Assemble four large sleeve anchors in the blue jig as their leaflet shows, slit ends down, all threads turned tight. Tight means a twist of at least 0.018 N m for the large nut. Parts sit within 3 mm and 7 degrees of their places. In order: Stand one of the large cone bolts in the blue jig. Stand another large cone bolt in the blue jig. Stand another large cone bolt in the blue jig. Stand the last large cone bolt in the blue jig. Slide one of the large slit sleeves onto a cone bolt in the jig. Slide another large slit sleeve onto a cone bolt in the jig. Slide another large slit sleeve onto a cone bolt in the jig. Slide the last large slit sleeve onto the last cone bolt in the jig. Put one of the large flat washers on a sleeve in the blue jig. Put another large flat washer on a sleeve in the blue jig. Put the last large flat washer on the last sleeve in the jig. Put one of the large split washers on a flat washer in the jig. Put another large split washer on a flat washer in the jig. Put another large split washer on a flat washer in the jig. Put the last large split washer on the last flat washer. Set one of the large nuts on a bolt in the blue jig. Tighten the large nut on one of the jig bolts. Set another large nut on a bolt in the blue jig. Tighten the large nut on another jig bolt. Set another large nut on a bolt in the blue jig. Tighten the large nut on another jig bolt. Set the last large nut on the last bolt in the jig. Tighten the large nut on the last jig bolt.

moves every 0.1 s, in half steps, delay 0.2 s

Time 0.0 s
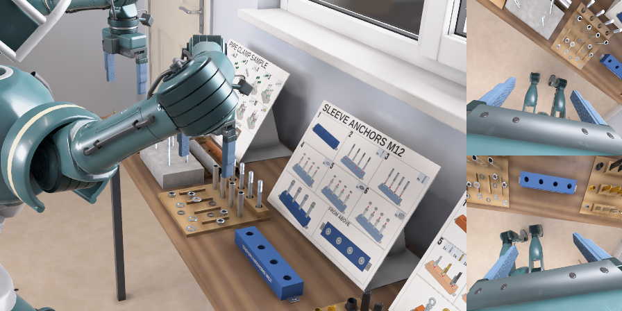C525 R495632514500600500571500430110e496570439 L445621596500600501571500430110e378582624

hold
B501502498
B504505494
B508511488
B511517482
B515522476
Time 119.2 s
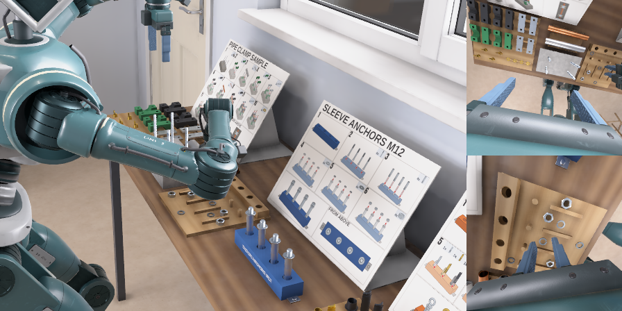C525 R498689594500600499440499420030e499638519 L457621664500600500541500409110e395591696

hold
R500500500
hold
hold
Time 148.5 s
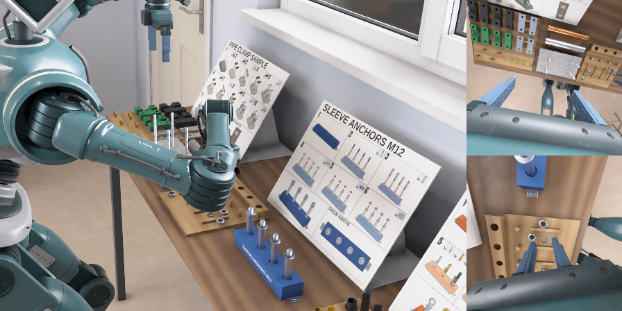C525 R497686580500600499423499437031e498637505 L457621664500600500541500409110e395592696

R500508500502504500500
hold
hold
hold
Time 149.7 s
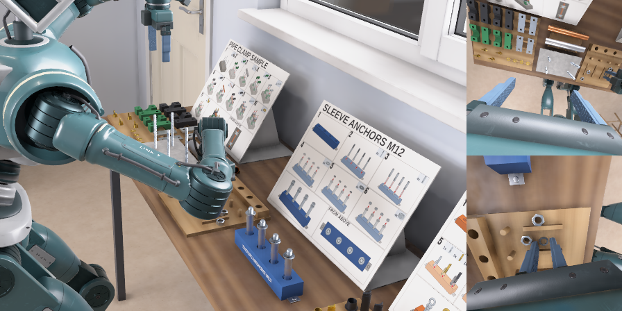C525 R496696582500600500418500443023e497642506 L457621664500600500541500409110e395592696

hold
R500502500498500500477
hold
hold
R498500498
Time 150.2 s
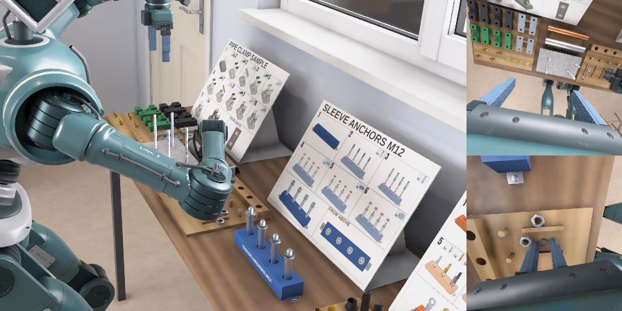C525 R496697582500600500418500443018e497642506 L457621664500600500541500409110e395592696

R498498498
R500486500
R504470499502496500500
R515448483502474500500
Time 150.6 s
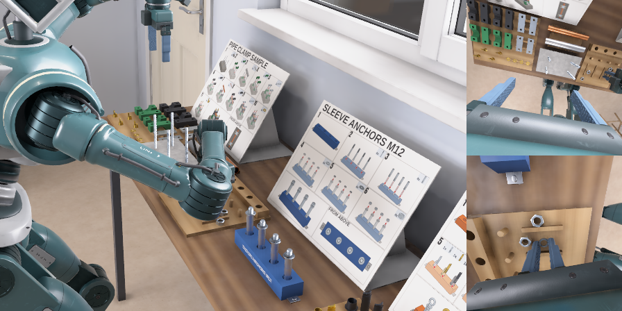C525 R496696582500600500418499443018e497642506 L457621664500600500541500409110e395592696

R530430464500448500500
R545426447500432502500
R555430437500426502500
R560434428500424502500
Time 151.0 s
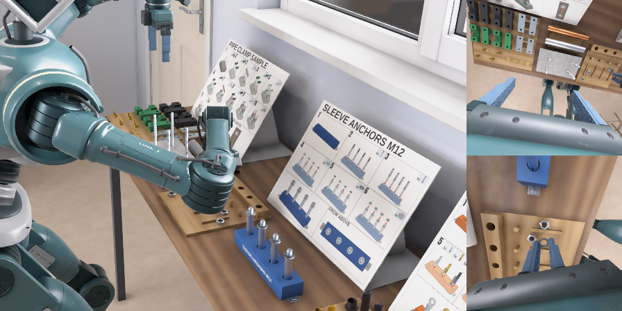C525 R502683575500600500440500420018e498633499 L457621664500600500541500409110e395592696

R561440424500424502500
R561454425500428500500
R558470430500432500500
R541492450500450500500
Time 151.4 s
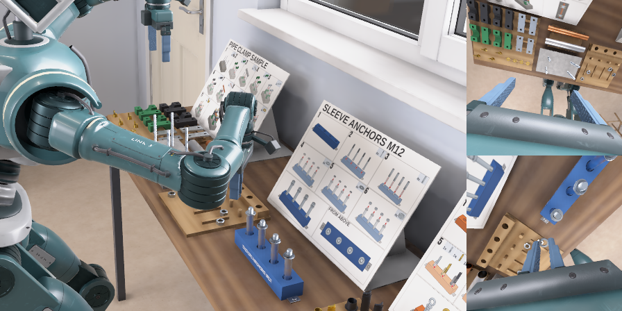C525 R515671560500600500489500401018e496625487 L457621664500600500541500409110e395592696

R523510471500468500500
R510514488500484500500
hold
hold
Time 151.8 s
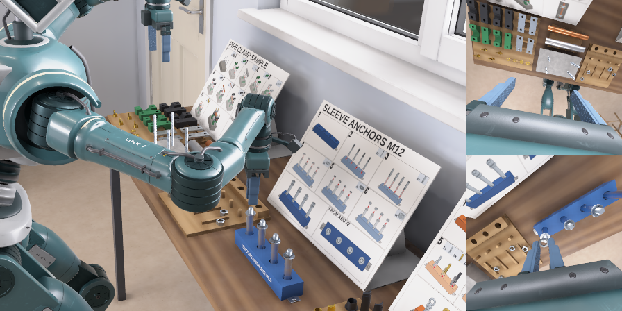C525 R521671553500600500516500401018e494624482 L457621664500600500541500409110e395592696

hold
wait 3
R494506499
R487510498
R489512498
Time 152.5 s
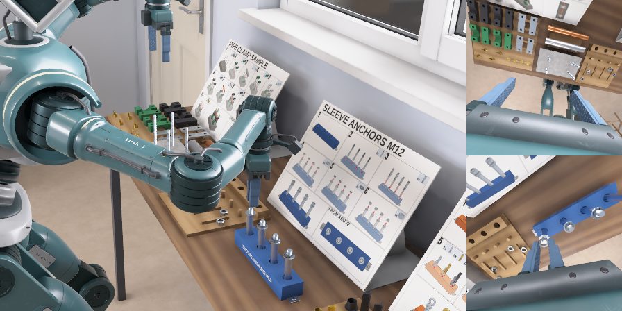C525 R520672553500600500516500401018e494624482 L457621664500600500541500409110e395592696

R496510499
R500510500
R500510500
R500508500
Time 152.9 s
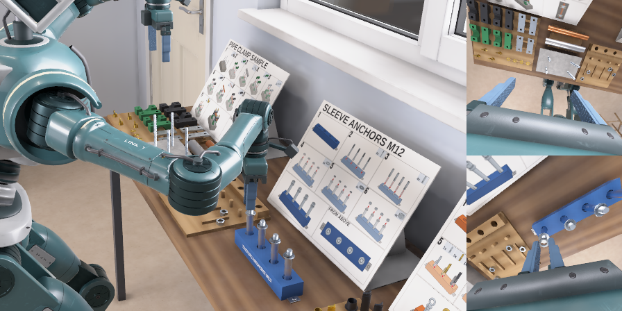C525 R519674552500600500516500401018e493625481 L457621664500600500541500409110e395592696

hold
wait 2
R500504500
R500510500
R500514500
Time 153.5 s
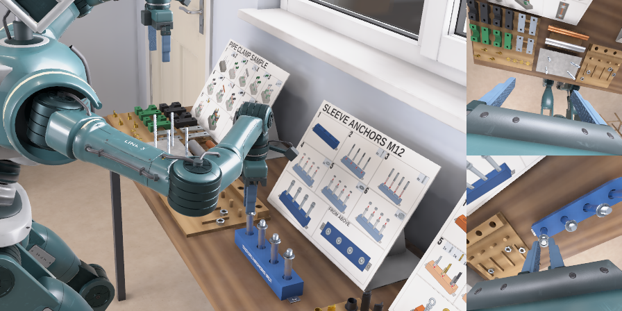C525 R519675553500600500516500401018e493625481 L457621664500600500541500409110e395592696

R500512500
hold
R500502500
hold
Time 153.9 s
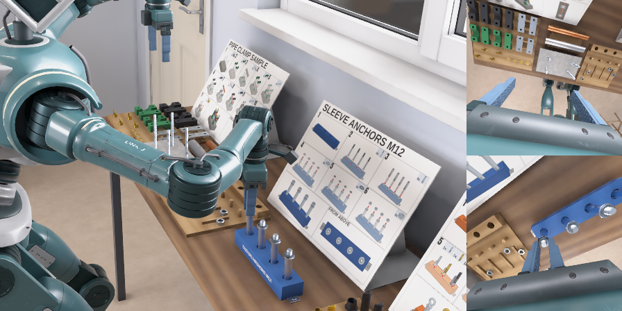C525 R519678553500600500516500401018e493626481 L457621664500600500541500409110e395592696

hold
R500502500
hold
R500504500
hold
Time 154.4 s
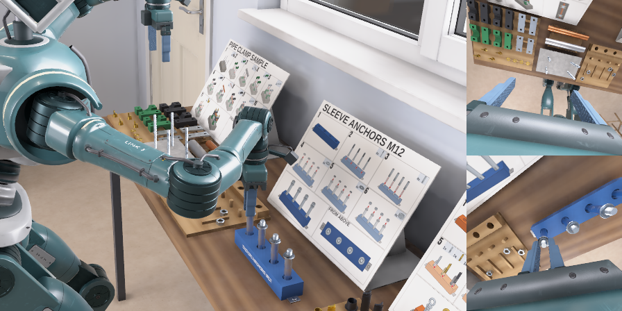C525 R519678553500600500516500401018e493626481 L457621664500600500541500409110e395592696

hold
R500504500500500500513
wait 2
R500500500
R500492500
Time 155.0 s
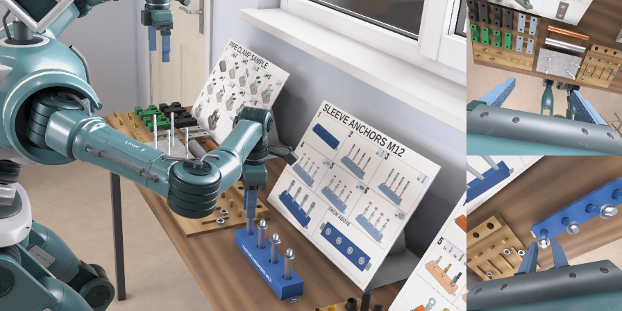C525 R519678553500600500516500401031e493626481 L457621664500600500541500409110e395592696

R500480500500498500500
R500464500500500500500
R500446502500506500500
R494454513500524500500
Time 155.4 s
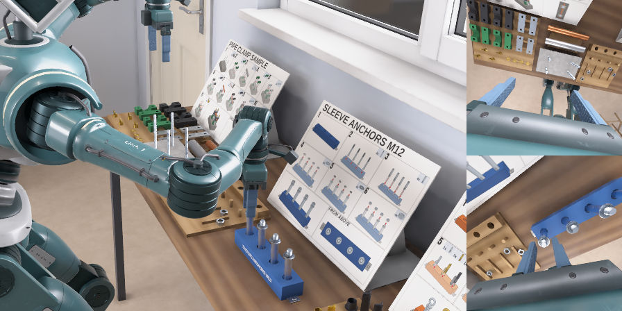C525 R519676552500600500517500401031e493625481 L457621664500600500541500409110e395592696

R484482534500552500500
R479512549498574500500
R476530555498588500500e519512545
R474540556498592500500e514520544
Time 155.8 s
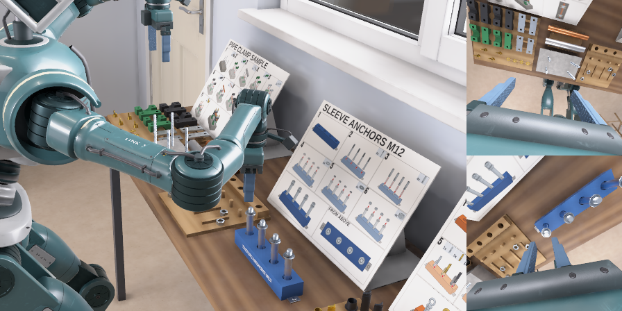C525 R517669557500600500491500400031e495625486 L457621664500600500541500409110e395592696

R474542556500594498500e513524546
R476544555500594498500e508532545
R475546553500596498500
R475546551500596498500
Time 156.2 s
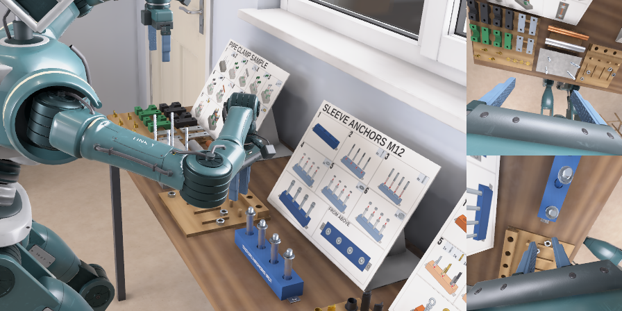C525 R511677568500600500432500427031e498630496 L457621664500600500541500409110e395592696

R475546551500594498500
R480540544500580498500
R486530533500560500500
R492518520500538500500
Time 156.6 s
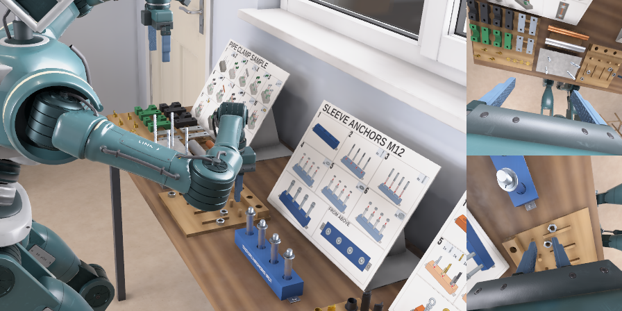C525 R506686579500600500401500485031e498637505 L457621664500600500541500409110e395592696

hold
hold
hold
hold
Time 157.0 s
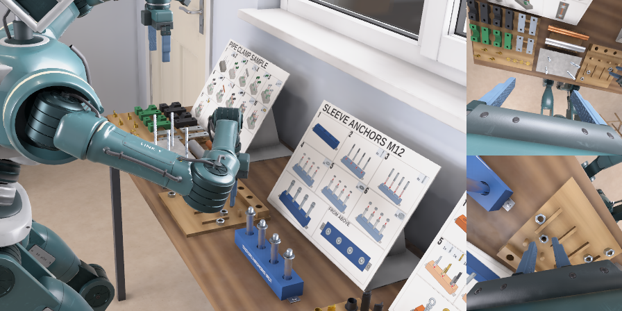C525 R504690583500600500400500508031e498639508 L457621664500600500541500409110e395592696

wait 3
R500516500500498500495
R500530500500494500500
R500536500500492500500
R500528500
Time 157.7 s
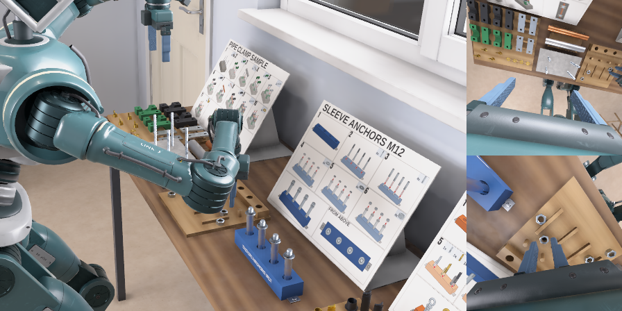C525 R505693583500600500400500506026e498640508 L457621664500600500541500409110e395592696

R500518500
R500506500500498500500
hold
hold
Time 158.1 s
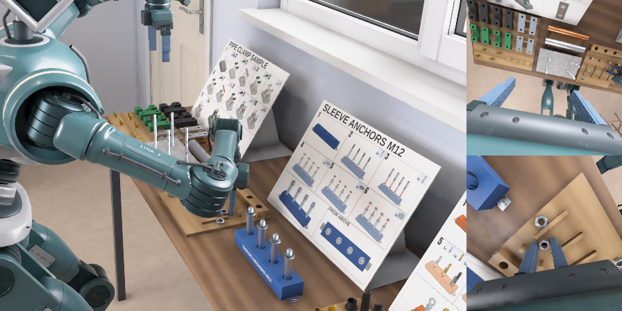C525 R505697583500600500400500504026e497641508 L457621664500600500541500409110e395592696

R500500500500500500474
hold
hold
hold
R500498500
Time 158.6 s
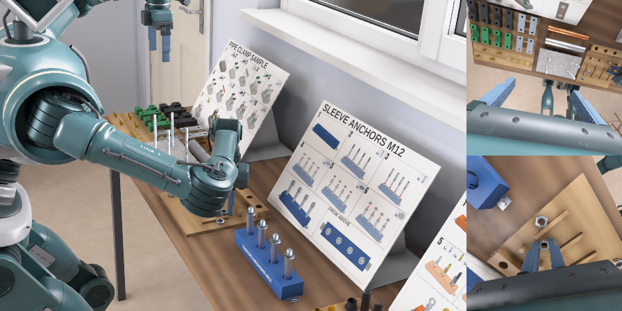C525 R505697583500600500400500503019e497641508 L457621664500600500541500409110e395592696

R500488500
R502470500500496500500
R505444493500476500500
R511424482502454500500
